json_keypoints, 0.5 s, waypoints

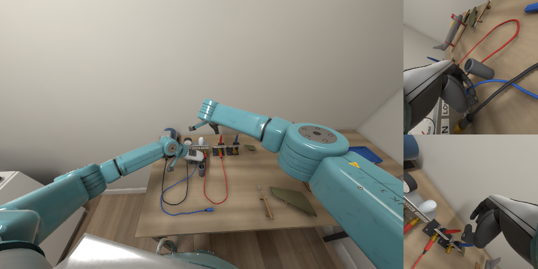R 609 45 202, 13 -32 -94, 97 23 6, 8, tips 18 31 106, 18 63 108, 6 44 74. L 505 126 36, 25 2 -97, -27 96 -5, 0, tips 17 -36 107, 19 -53 108, 7 -45 66. Base. Head 12 44. Camera 113 17 641, 70 15 -70, 21 -98 0
{"right": {"points": [593.1, 83.5, 314.5, 595.4, 42.0, 201.1, 622.3, 48.2, 202.7], "thumb": [17.7, 30.8, 106.3], "index": [17.7, 63.2, 107.6], "middle": [6.2, 43.6, 74.3]}, "left": {"points": [475.4, 124.2, 152.7, 502.1, 136.0, 35.9, 507.6, 116.8, 36.9], "thumb": [17.1, -35.9, 106.5], "index": [18.8, -53.4, 108.3], "middle": [6.6, -44.6, 65.5]}, "base": [0.0, 0.0, 0.000], "head": [0.210, 0.769]}

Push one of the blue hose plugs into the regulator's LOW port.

{"right": {"points": [593.0, 83.4, 314.3, 595.4, 41.9, 200.9, 622.0, 48.1, 202.5], "thumb": [18.0, 30.2, 106.2], "index": [18.0, 63.1, 107.3], "middle": [6.1, 43.6, 74.7]}, "left": {"points": [490.4, 129.0, 154.3, 513.4, 141.4, 36.8, 520.0, 122.5, 37.8], "thumb": [17.6, -40.0, 104.7], "index": [19.6, -50.2, 107.0], "middle": [6.6, -44.7, 64.9]}, "base": [-0.1, 0.0, 0.000]}
